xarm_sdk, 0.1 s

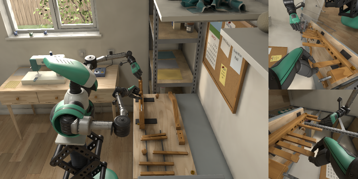R 439 208 241, 86 1 -52, -1 100 1, 6, tips 15 32 125, 15 62 126, 7 44 67, -10 41 60, -21 40 54. L 440 524 229, 54 0 -84, 2 100 1, 8, tips 17 -29 125, 16 -60 126, 6 -43 68, -10 -41 60, -21 -40 55. Base. Camera 424 -1223 1185, -2 85 -52, 100 0 -3
right.set_servo_cartesian([439.0, 207.8, 241.3, 179.2, 59.0, 179.9])
right.set_gripper_position(57)
right.move_thumb(15.1, 31.8, 124.8)
right.move_index(15.2, 62.4, 125.7)
right.move_middle(6.6, 44.1, 66.6)
right.move_ring(-10.0, 41.1, 59.7)
right.move_little(-21.4, 40.2, 54.0)
left.set_servo_cartesian([440.4, 524.2, 228.8, 179.2, 33.0, 178.6])
left.set_gripper_position(68)
left.move_thumb(16.5, -29.0, 125.3)
left.move_index(15.7, -59.7, 126.0)
left.move_middle(6.3, -43.5, 67.6)
left.move_ring(-9.6, -41.2, 60.2)
left.move_little(-21.4, -40.5, 54.6)
base.move(0.0, 0.0, 0.0)

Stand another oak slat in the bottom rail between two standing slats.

right.set_servo_cartesian([440.0, 207.4, 237.0, 179.2, 59.0, 179.9])
right.set_gripper_position(0)
right.move_thumb(15.2, 39.3, 123.2)
right.move_index(16.2, 54.6, 123.7)
right.move_middle(6.5, 44.0, 66.5)
right.move_ring(-10.1, 41.3, 59.5)
right.move_little(-21.0, 40.2, 53.9)
left.set_servo_cartesian([439.9, 525.0, 224.4, 179.6, 33.4, 178.8])
left.set_gripper_position(0)
left.move_thumb(17.2, -36.1, 123.9)
left.move_index(16.7, -53.9, 124.8)
left.move_middle(6.2, -43.5, 67.5)
left.move_ring(-9.7, -41.4, 60.1)
left.move_little(-21.1, -40.4, 54.5)
base.move(0.0, 0.1, 0.0)
